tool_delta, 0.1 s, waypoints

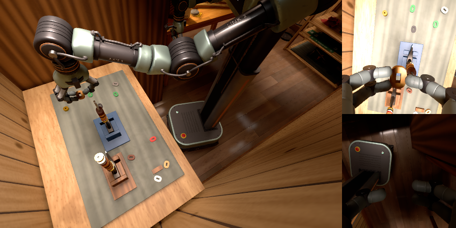R 99 670 894, 7 100 1, -40 2 92, 37, tips 0 -28 129, 12 27 130, -12 26 131. L -270 482 327, -17 98 6, 81 10 58, 18, tips 0 17 129, 12 -18 130, -12 -18 130. Base. Camera 1547, 8 87 49, 100 -9 0

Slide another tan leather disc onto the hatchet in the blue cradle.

R499501500500499500501t500500500i500500500m500501500 L466508488497496523486t500486491i500513494m500513493 B500500500
